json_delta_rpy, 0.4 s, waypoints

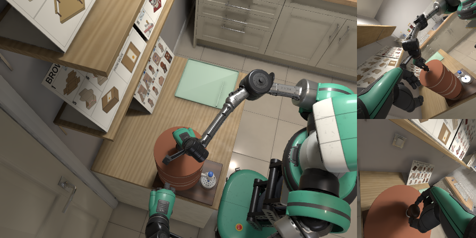R 506 62 395, 0 -1 -100, 65 -76 0, 21, tips 15 22 124, 15 70 125, 7 45 63, -10 42 56, -22 42 51. L 485 299 519, 19 -25 -95, -4 97 -26, 24, tips 15 -27 124, 23 -67 125, 6 -66 125, -10 -40 66, -22 -40 59. Base. Camera 382 484 1556, 13 -42 -90, -96 -29 0

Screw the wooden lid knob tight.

{"right": {"position": {"x": 0.2, "y": -0.4, "z": -0.6}, "rotation": {"roll": 0.4, "pitch": 0.3, "yaw": 45.3}, "grip": 0.28, "thumb": {"thumb_x": 1.0, "thumb_y": -4.3, "thumb_z": 0.1}, "index": {"index_x": 0.5, "index_y": 3.6, "index_z": 0.1}, "middle": {"middle_x": 0.0, "middle_y": -0.5, "middle_z": 0.7}, "ring": {"ring_x": -0.1, "ring_y": 0.2, "ring_z": -0.1}, "little": {"little_x": 0.4, "little_y": -0.4, "little_z": 0.3}}, "left": {"position": {"x": -0.3, "y": -0.9, "z": 0.3}, "thumb": {"thumb_x": 0.2, "thumb_y": -0.7, "thumb_z": 0.0}, "index": {"index_x": 0.0, "index_y": 0.1, "index_z": 0.0}, "middle": {"middle_x": 0.0, "middle_y": 0.1, "middle_z": 0.0}, "ring": {"ring_x": 0.0, "ring_y": -0.1, "ring_z": 0.1}, "little": {"little_x": 0.7, "little_y": 0.0, "little_z": -0.5}}, "base": {"forward": 0.0, "left": -0.1, "turn_left": 0.0}}
